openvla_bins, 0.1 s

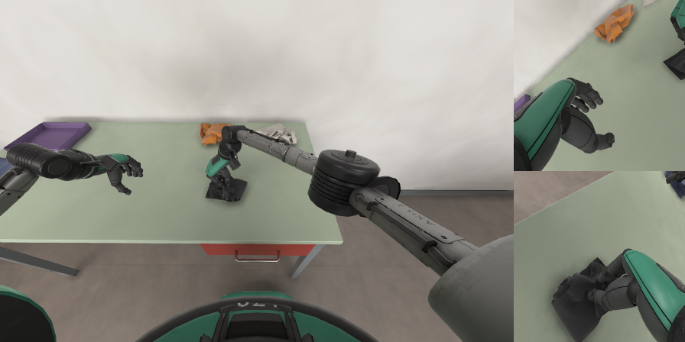R -125 49 656, 20 63 75, -96 27 3, 2, tips 18 35 126, 22 52 126, 4 51 126, -13 47 122, -28 49 109. L -385 34 532, 0 67 74, 0 74 -67, 52, tips 15 -13 124, 21 -80 125, 4 -81 125, -13 -81 121, -28 -83 110. Base. Head 0 46. Camera 1389, 0 -66 -75

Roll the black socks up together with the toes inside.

127 130 131 128 128 128 0 128 128 128 128 128 128 128 128 128 128 128 128 128 128 128 128 128 128 128 128 128 139 128 128 128 128 128 128 128 128 128 128 128 128 128 128 128 128 128 128 128 128
